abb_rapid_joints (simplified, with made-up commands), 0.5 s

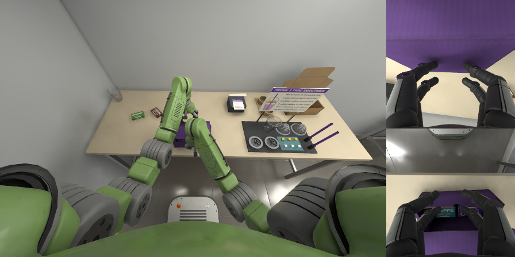R joints -32 -22 57 79 126 132 71, 427 -12 103, 18 0 -98, -1 100 0, 40, tips 18 -28 146, 18 28 146, -18 27 147, -18 -28 147. L joints -17 18 42 53 129 143 52, 573 29 155, 2 -9 -100, 0 100 -9, 50, tips 17 33 146, 18 -33 147, -18 -33 146, -18 33 146. Torso joints 749. Base. Head 0 57. Camera 101 0 783, 54 0 -84, 0 -100 0
T_ROB_R: MoveAbsJ [-31.5,-22.4,56.8,79.3,126.0,132.4,70.5], v10, fine, tool0;
T_ROB_R: g_MoveTo 40.2;
T_ROB_R: Set_thumb [18.1,-28.2,146.2];
T_ROB_R: Set_index [18.4,28.0,146.4];
T_ROB_R: Set_middle [-18.4,27.3,146.8];
T_ROB_R: Set_ring [-18.4,-27.6,146.9];
T_ROB_L: MoveAbsJ [-16.7,17.6,42.4,52.7,129.1,142.5,52.4], v10, fine, tool0;
T_ROB_L: g_MoveTo 49.7;
T_ROB_L: Set_thumb [16.6,33.0,146.2];
T_ROB_L: Set_index [18.4,-32.7,147.0];
T_ROB_L: Set_middle [-18.4,-32.9,146.4];
T_ROB_L: Set_ring [-18.4,32.7,146.3];
Set_torso [749.1];
Set_base [0.0,0.0,0.0];
Set_head [0.1,57.0];

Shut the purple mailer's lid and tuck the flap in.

T_ROB_R: MoveAbsJ [-32.5,-21.7,49.8,84.2,129.9,119.8,79.2], v60, fine, tool0;
T_ROB_R: g_MoveTo 40.3;
T_ROB_R: Set_thumb [18.1,-28.6,146.2];
T_ROB_R: Set_index [18.4,28.1,146.4];
T_ROB_R: Set_middle [-18.4,27.9,146.3];
T_ROB_R: Set_ring [-18.4,-27.5,146.9];
T_ROB_L: MoveAbsJ [-17.3,12.9,41.4,56.5,130.6,141.1,54.5], v80, fine, tool0;
T_ROB_L: g_MoveTo 49.3;
T_ROB_L: Set_thumb [19.2,33.3,146.9];
T_ROB_L: Set_index [18.4,-33.1,147.3];
T_ROB_L: Set_middle [-18.4,-33.3,146.0];
T_ROB_L: Set_ring [-18.4,32.2,146.1];
